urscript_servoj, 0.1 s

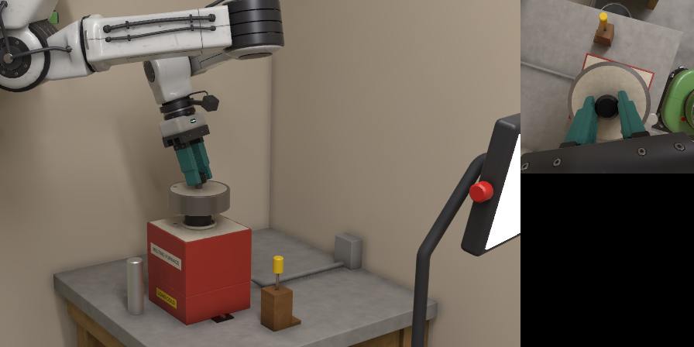R joints 40 99 -104 123 -101 90 147, 686 40 271, 15 -30 -94, -89 -45 0, 31. Torso joints 488. Base. Camera -173 -1368 713, 56 79 -26, 82 -58 1
servoj([0.6919, 1.7207, -1.8097, 2.1507, -1.7643, 1.5745, 2.5700])
rq_move(170)
set_torso([0.488])
set_base([0.000, 0.000, 0.0000])

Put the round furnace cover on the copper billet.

servoj([0.6825, 1.6967, -1.8420, 2.1480, -1.8064, 1.5629, 2.5877])
rq_move(255)
set_base([0.000, 0.000, 0.0002])
